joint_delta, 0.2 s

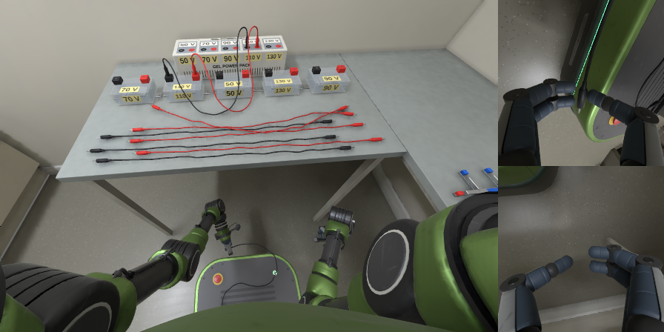R joints 35 -18 103 -19 -111 -38, 251 -369 351, 14 0 -99, 99 0 14, 21, tips 0 -19 130, 12 18 131, -12 18 131. L joints -16 12 41 32 -112 27, 278 76 254, -42 -13 -90, -86 -26 44, 14, tips 0 16 130, 12 -15 130, -12 -15 130. Torso joints 277. Base. Camera 102 -7 1270, 55 -5 -84, -9 -100 0

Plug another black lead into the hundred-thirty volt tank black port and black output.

R500500500500500500499t500500500i500500500m500500500 L500502495500500499499t500500500i500501500m500500500 B500500500
